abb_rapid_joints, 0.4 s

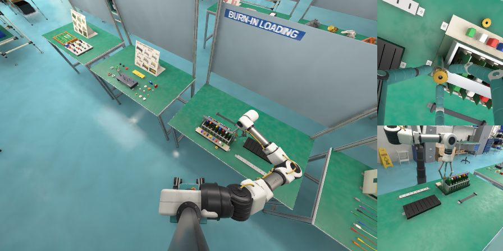R joints 46 64 -52 107 71 -92 -11, 518 -406 169, 0 0 -100, 67 74 0, 34, tips 0 -23 200, 20 12 199, -21 11 200. Torso joints 491. Base. Camera 41 -9 1197, 47 2 -88, 3 -100 -1
MoveAbsJ [45.9,63.8,-52.4,107.3,71.4,-92.2,-11.1], vmax, fine, tool0;
g_MoveTo 34.2;
Set_thumb [0.0,-23.2,199.7];
Set_index [20.4,11.7,199.4];
Set_middle [-20.8,11.5,200.1];
Set_torso [490.5];
Set_base [0.0,0.0,0.0];

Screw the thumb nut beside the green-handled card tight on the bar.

MoveAbsJ [49.5,65.0,-57.2,107.3,72.9,-90.1,-71.0], vmax, fine, tool0;
g_MoveTo 34.1;
Set_thumb [0.0,-23.3,199.7];
Set_index [19.7,11.9,199.3];
Set_middle [-20.8,11.6,200.0];
Set_base [-0.1,0.0,0.0];
